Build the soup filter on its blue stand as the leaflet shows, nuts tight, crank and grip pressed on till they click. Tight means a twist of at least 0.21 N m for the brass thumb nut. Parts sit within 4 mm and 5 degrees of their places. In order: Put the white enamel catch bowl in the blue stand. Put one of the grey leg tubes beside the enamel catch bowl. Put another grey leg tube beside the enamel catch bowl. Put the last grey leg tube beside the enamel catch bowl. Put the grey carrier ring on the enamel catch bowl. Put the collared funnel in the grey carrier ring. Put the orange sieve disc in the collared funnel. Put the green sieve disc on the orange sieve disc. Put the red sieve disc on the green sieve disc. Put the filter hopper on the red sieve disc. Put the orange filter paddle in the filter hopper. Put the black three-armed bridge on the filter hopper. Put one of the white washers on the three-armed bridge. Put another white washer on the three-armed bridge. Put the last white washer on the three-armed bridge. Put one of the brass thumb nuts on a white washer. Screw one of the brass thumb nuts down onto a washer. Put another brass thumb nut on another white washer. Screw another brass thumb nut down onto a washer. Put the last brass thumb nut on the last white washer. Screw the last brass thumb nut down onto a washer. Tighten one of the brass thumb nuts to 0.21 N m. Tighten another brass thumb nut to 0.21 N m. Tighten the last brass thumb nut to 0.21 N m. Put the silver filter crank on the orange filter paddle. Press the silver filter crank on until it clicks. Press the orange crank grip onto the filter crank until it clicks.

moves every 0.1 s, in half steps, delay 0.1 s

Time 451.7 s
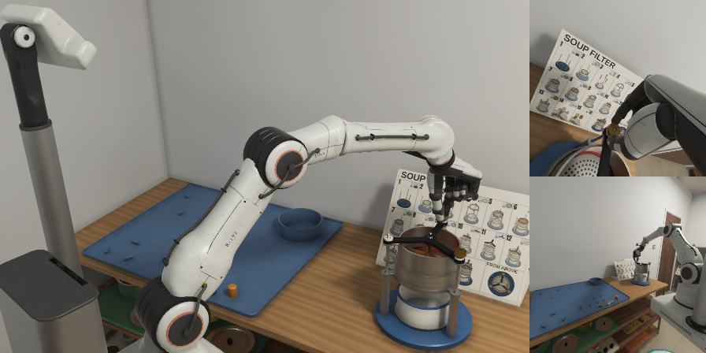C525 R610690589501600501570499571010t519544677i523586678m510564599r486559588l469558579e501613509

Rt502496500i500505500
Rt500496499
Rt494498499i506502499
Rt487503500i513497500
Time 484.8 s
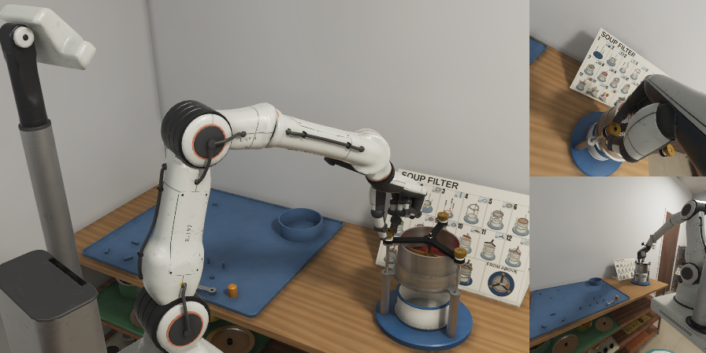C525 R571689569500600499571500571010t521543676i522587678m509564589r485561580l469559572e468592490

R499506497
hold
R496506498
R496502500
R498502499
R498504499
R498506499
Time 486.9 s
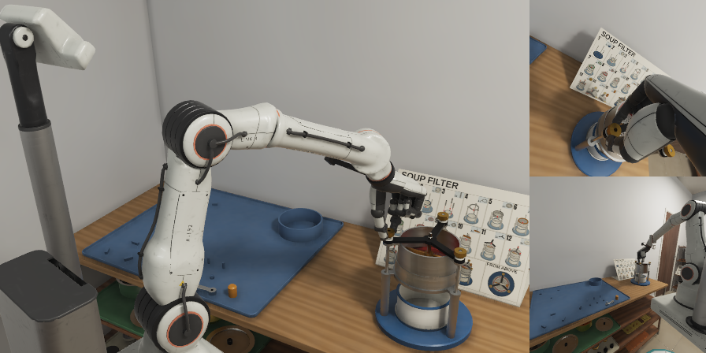C525 R571690569500600499571500571011t520543676i522586678m509564589r485561580l469559572e468592490

R498506499
R497504501
R499502502
hold
R500504500
R499504497
R499506497
hold
R500504500
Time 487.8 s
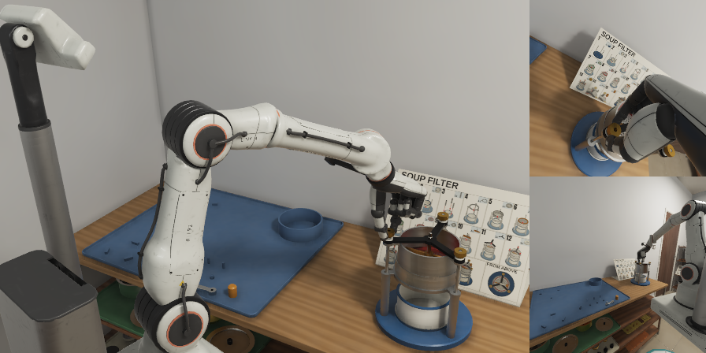C525 R571690569500600499571500571011t520542676i522585678m509564589r485561580l469559572e468592490

R500502500
hold
R498504499
hold
R498506499
hold
R502502501
R500502500
hold
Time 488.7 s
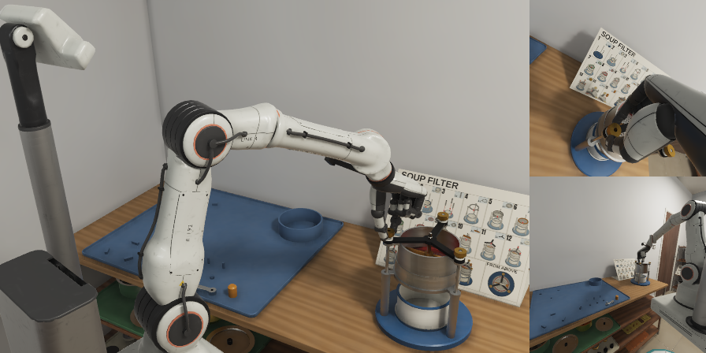C525 R572690569500600499571500571011t520542676i522585678m509564589r485561580l469559572e468592490

R498504499
hold
R499506497
R500506500
R503502499
R501502498t502513497
R499504497
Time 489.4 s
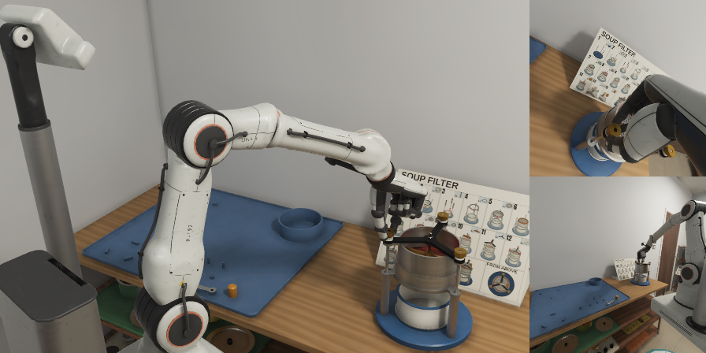C525 R572690569500600499571500571011t521542676i522585678m509564589r485561580l469559572e468592490

hold
R499506497
hold
R501504498
R501502498
hold
R499504497
hold
R499506497
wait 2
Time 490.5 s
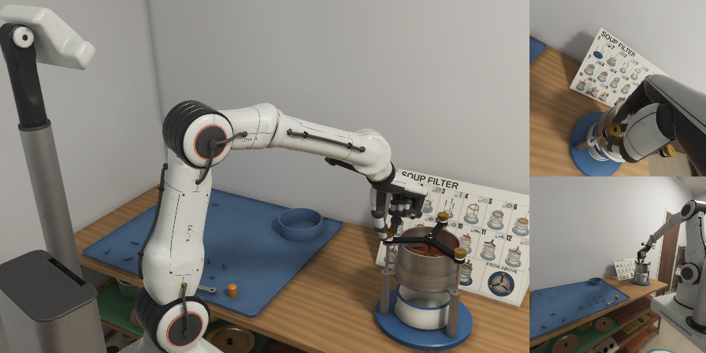C525 R572690569500600499571500571011t521542676i522585678m509564589r485561580l469559573e468592490

Rt501509498i501491498m500500501r500500501l500500501
Rt500497500i500503500m500500503r500499502l500499502
Rt499495500i501505500m500499504r500499503l501499503
Rt493497500i507503500m500500504r500499503l501499503
Rt486502500i513498500m500500503r500500503
Rt483508500i515493500m500500503r500500503l501500502
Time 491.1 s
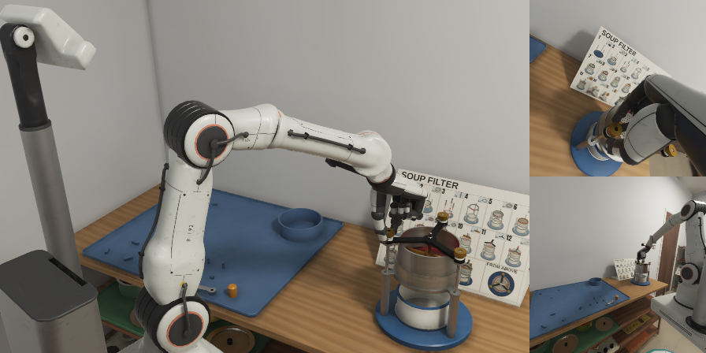C525 R572691569500600499571500571016t513539676i530588678m509563593r486559584l469558576e468592490

Rt488510500i511491500
Rt497510500i503491499m500500502l501500502
Rt506511499i496489497r500500501
Rt510512498i493487496m500500501
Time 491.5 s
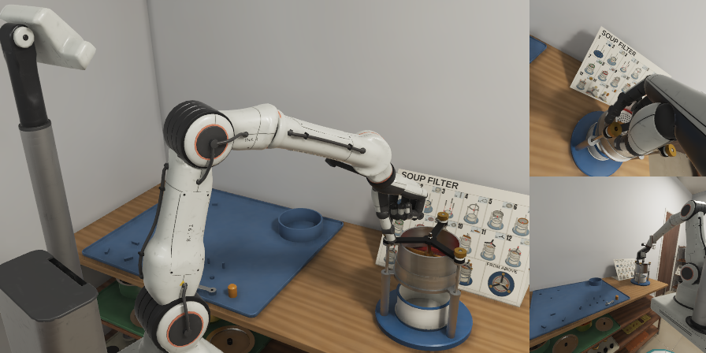C525 R572691569500600499571500571000t504550676i539578678m509563596r486560586l469558578e468592490

Rt512507500i494490497m500500501r500499501
Rt512506500
Rt512507499i494491496m500500501l500500501
Rt512508498i493491496r500500501
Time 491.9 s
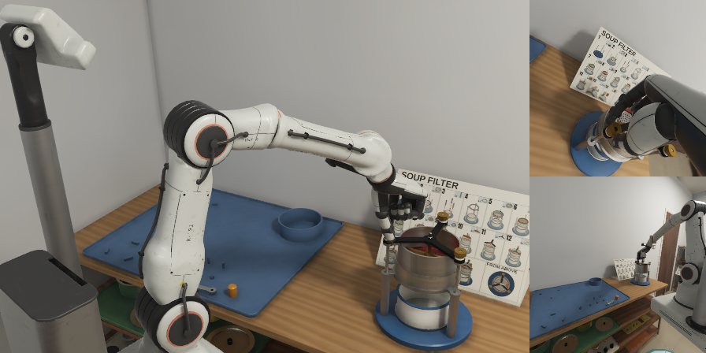C525 R572691569500600499571500571002t507548677i537580679m509563597r486559587l469558579e468592490

Rt513508497i492490495
Rt513509497i493490495
Rt513511496i494489495
Rt512512496i495488495
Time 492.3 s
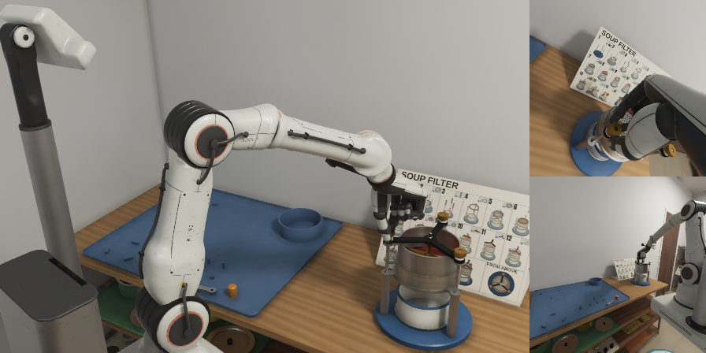C525 R572691569500600499571500571009t515543677i527584678m509563598r486559588l469558580e468592490

Rt510513496m500500501
Rt503499500i497500500
Rt501496500i499503500
Rt501495500i500504500
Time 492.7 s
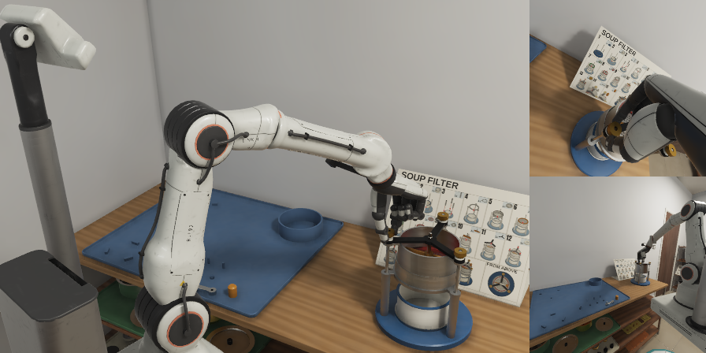C525 R572691569500600499571500571013t520540676i522587678m509563598r486559588l469558580e468592490

Rt497497500i504503500
Rt489501500i510500500
Rt484506500i515494500
Rt485510500i514491500
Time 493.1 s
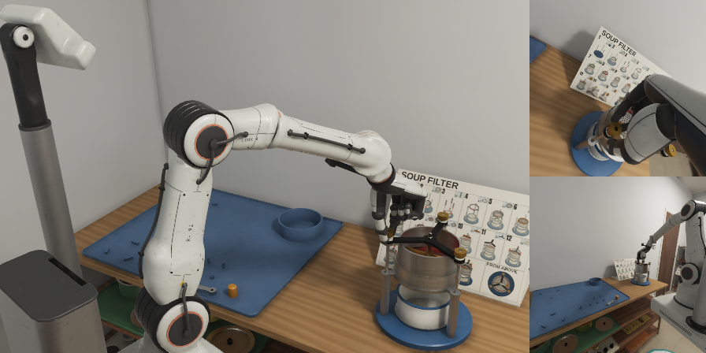C525 R572691569500600499571500571016t513539677i530588678m509563598r486559588l469558580e468592490

Rt493510499i507491499
Rt502511499i498490498
Rt509512499i493488497
Rt510511499i493488496
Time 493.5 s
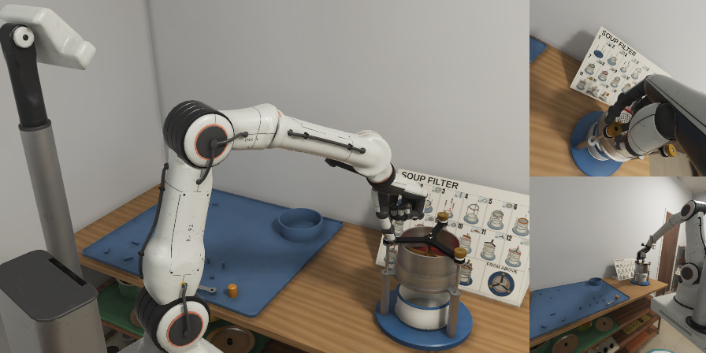C525 R572691569500600499571500571000t504550676i538578678m509563598r486559588l469558580e468592490

Rt512507500i495491497
Rt512507499i495491496
Rt513507498i494491496
Rt513508497i493491495
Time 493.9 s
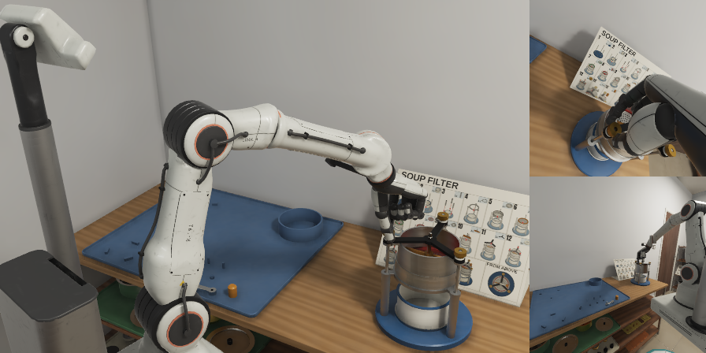C525 R572691569500600499571500571002t507548677i536580678m509563598r486559588l469558580e468592490

Rt513509497i492490495
Rt513510497i493489495
Rt512512496i494488495
Rt511513496i496487495
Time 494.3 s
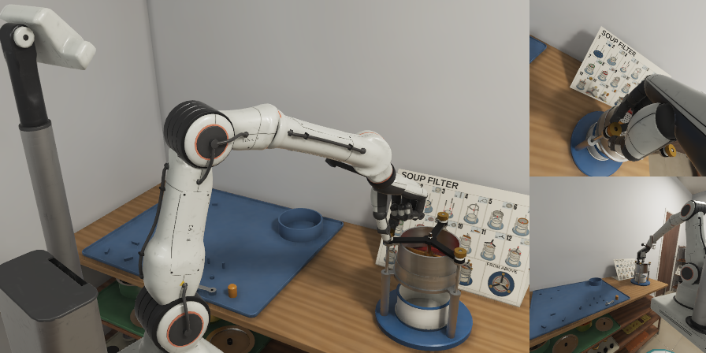C525 R572691569500600499571500571010t516543677i526585678m509563598r486559588l469558580e468592490

Ri498487496
Rt502498500i498502500
Rt501495500i500505500
Rt498496500i502504500
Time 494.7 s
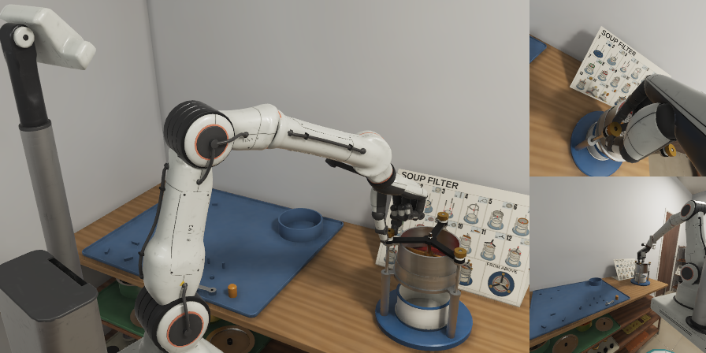C525 R572691569500600499571500571013t520541677i522587678m509563599r486559588l469558580e468592490

Rt492499500i508501500
Rt486504500i514496500
Rt484509500i515492500
Rt489509499i510491499
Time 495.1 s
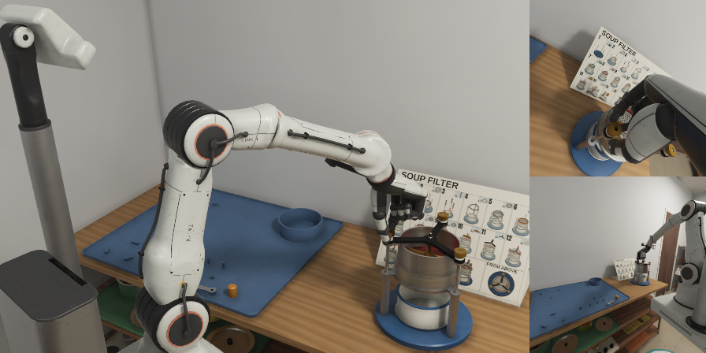C525 R572691569500600499571500571011t506542677i537585678m509563599r486559588l469558580e468592490

Rt498510499i501491498
Rt507511499i495489497
Rt511512499i493487497
Rt511507500i494491498
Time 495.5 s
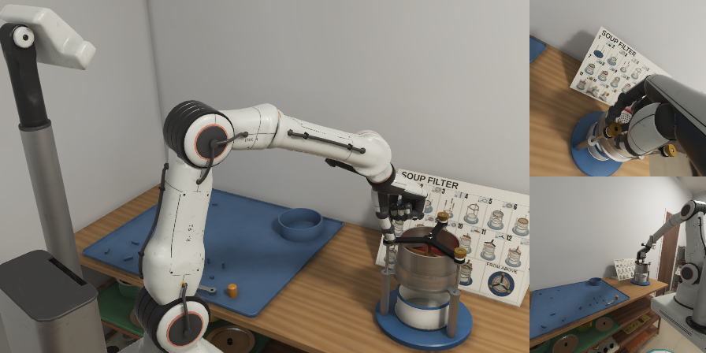C525 R572691569500600499571500571000t504550676i538577678m509563599r486559588l469558580e468592490

Rt511507500
Rt512507499i494491496
Rt513508498i494491495
Rt513508497i493491495
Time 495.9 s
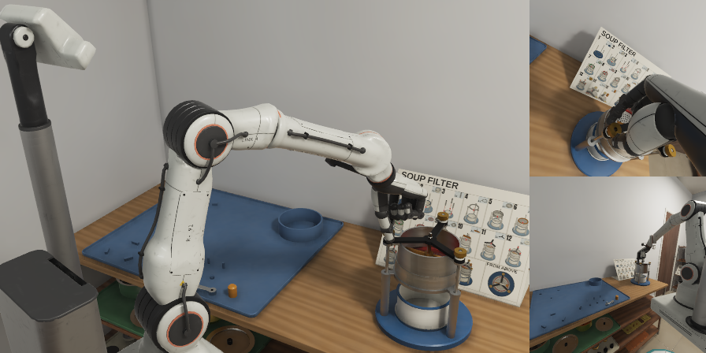C525 R572690569500600499571500571004t509547677i534581679m509563599r486559588l469558580e468592490

Rt514510496i493490495
Rt513511496i493489495
Rt512513496i495488495
Rt510514496i497487496
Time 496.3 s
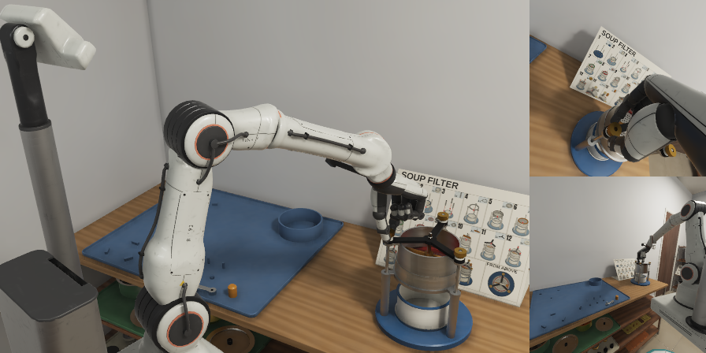C525 R572691569500600499571500571010t517543676i526585678m509563599r486559588l469558580e468592490

Rt504499500i498501500
Rt501496500i499504500
Rt500496500i501504500
Rt495498500i505502500
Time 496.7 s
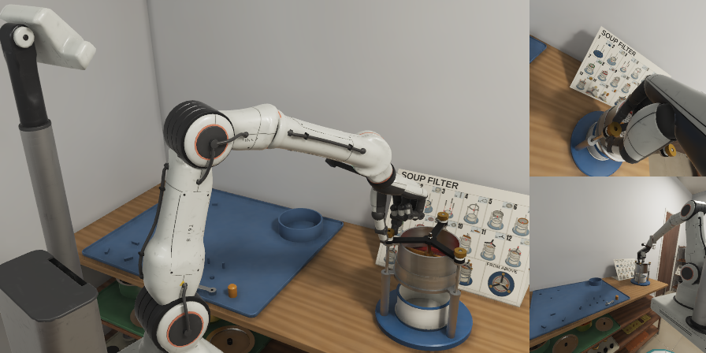C525 R572691569500600499571500571016t520539677i523588678m509563599r486559588l469558580e468592490

Rt488502500i512498500
Rt483507500i515494500
Rt486509500i513491500
Rt495509499i505491499
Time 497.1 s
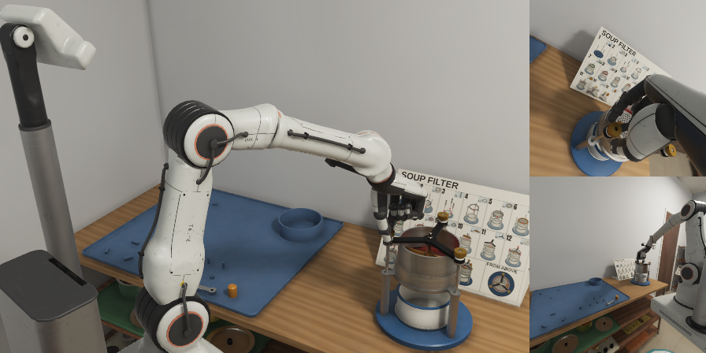C525 R572691569500600499571500571008t503544677i539583678m509563599r486559588l469558580e468592490

Rt505511499i497489498
Rt510513498i493487496
Rt511508500i493490497
Rt511507500i494491497
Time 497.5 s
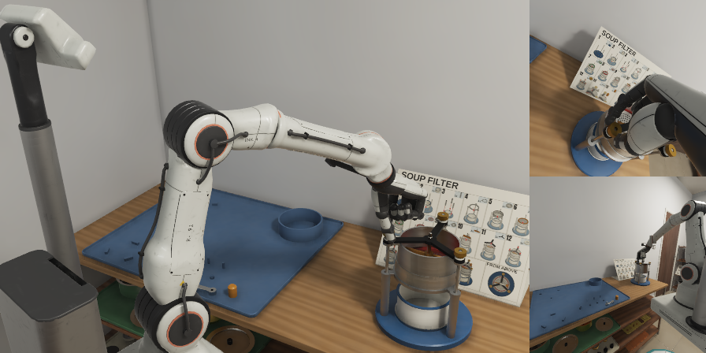C525 R572691569500600499571500571000t505550676i538578678m509563599r486559588l469558580e468592490

Rt511507499i494491496
R499500497t512508498i494491495
Rt513508497i493491495
Rt514509497i493490495
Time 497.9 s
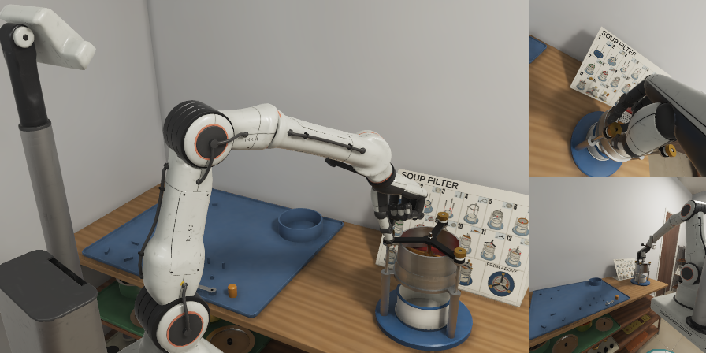C525 R572691569500600499571500571004t508547677i534581678m509563599r486559588l469558580e468592490

Rt513510496i493489495
Rt513512496i495488495
Ri496487495
Rt504500500i497500500
